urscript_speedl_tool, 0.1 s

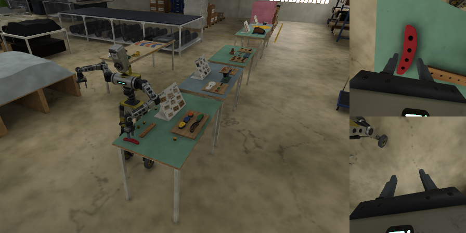R -1043 1088 2273, 0 100 -1, -92 -1 -40, 60. L -395 1254 1589, -1 100 0, 38 0 92, 49. Base. Camera 1313, 1 54 84, 100 -1 0

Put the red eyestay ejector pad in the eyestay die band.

speedl(in_tool([0.000, 0.000, 0.000, 0.00, 0.00, 0.00]), a=5) # right
rq_move(117) # right
speedl(in_tool([-0.009, 0.004, 0.055, 0.00, 0.00, 0.00]), a=5) # left
rq_move(141) # left
set_base([0.000, 0.000, 0.00])
